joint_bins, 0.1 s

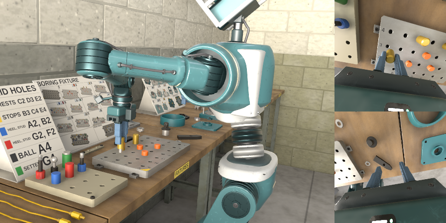R joints 94 84 -88 128 -86 95 -135, 331 -339 167, 0 0 -100, 0 -100 0, 50. L joints 101 51 -112 127 88 -76 75, 349 185 95, 0 1 -100, 0 -100 -1, 23. Torso joints 432. Base. Camera -266 1133 431, 42 -89 -20, -90 -44 6

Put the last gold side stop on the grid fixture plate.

128 128 128 128 128 128 129 115 126 124 127 127 125 130 131 33 128 128 128 128
